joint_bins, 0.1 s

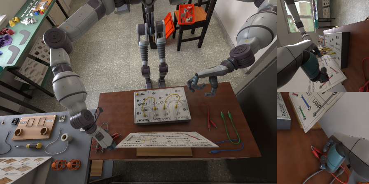R joints 113 44 -114 67 118 -32 -29, 903 -316 -1, 1 0 -100, 79 61 1, 8, tips 24 38 134, 26 78 135, 9 54 93. L joints 96 69 -82 110 -46 31 53, 720 203 165, 75 -37 -54, 42 91 -4, 28, tips 24 -24 134, 24 -92 135, 9 -54 93. Torso joints 463. Base. Camera 1030 -27 799, -49 -12 -86, 3 99 -16

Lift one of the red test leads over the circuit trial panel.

128 128 128 128 128 128 128 16 128 128 128 128 128 128 128 128 128 128 128 128 128 128 128 128 61 128 128 128 128 128 128 128 128 128 128 128 128 128
